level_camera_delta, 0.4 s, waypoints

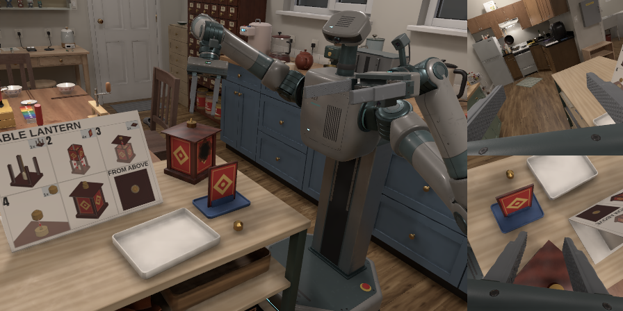R -84 362 1122, -7 87 -49, -100 -9 -1, 57. L 197 178 692, -90 7 -42, -40 19 90, 128. Base. Camera 626, 2 42 91, 100 -4 0

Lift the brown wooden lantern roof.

R459500588487536492500 L500500501500500500500 B500500500
